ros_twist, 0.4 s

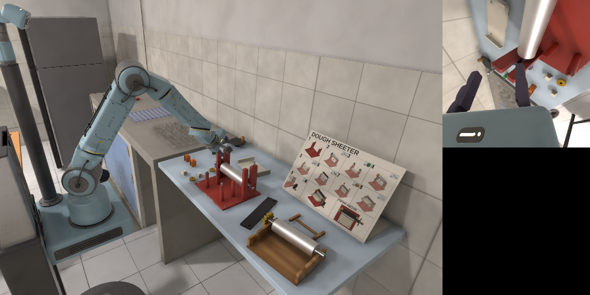R 615 -86 180, 61 10 -78, -72 -34 -60, 59. Base. Camera -29 -1004 752, 51 74 -44, 82 -57 1

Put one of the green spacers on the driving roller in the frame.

twist: {linear: {x: 0.097, y: 0.172, z: 0.139}, angular: {x: -0.47, y: -0.19, z: 1.18}}
gripper: {position: 0.059}
cmd_vel: {linear: {x: 0.000, y: 0.000}, angular: {z: 0.000}}
